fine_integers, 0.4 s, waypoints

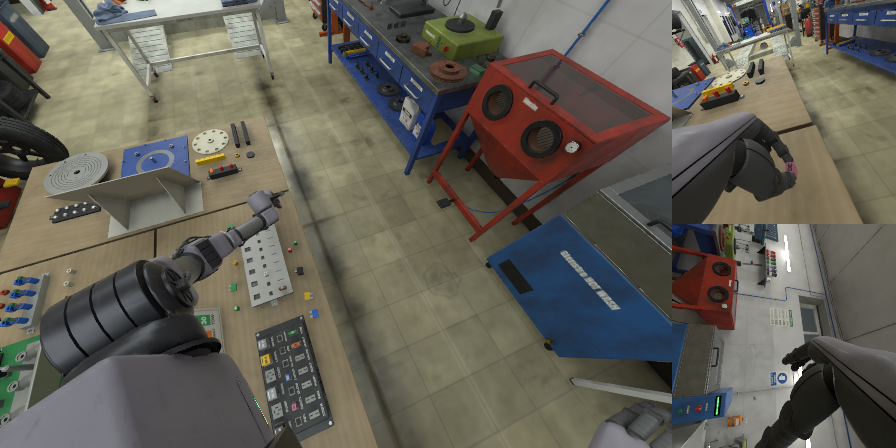R 509 -376 1269, 72 -62 -30, 67 53 52, 96, tips 15 -12 123, 26 105 124, 5 106 125, -16 106 122, -40 102 103. L 363 681 886, 29 -11 -95, -12 -99 8, 0, tips 14 -37 124, 22 -60 125, 5 -44 66, -11 -40 59, -27 -38 53. Base. Camera 201 51 1763, 31 38 -87, 78 -63 0
50875,-37583,126948,11217,15078,-939,9600,1502,-1207,12306,2592,10543,12443,500,10635,12532,-1610,10621,12173,-3973,10204,10317,36305,68144,88589,30039,-1679,4568,23,1415,-3659,12397,2158,-5981,12514,500,-4382,6621,-1146,-4014,5883,-2732,-3835,5336,0,0,0

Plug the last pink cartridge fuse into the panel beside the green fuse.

50858,-37577,126940,11218,15076,-943,9600,1499,-1201,12307,2591,10539,12445,500,10631,12533,-1610,10615,12175,-3972,10200,10320,36323,68166,91180,30026,-1693,4556,7,1714,-4758,12097,2067,-5024,12123,500,-4483,6272,-1146,-4122,5673,-2737,-3955,5102,-10,-23,1
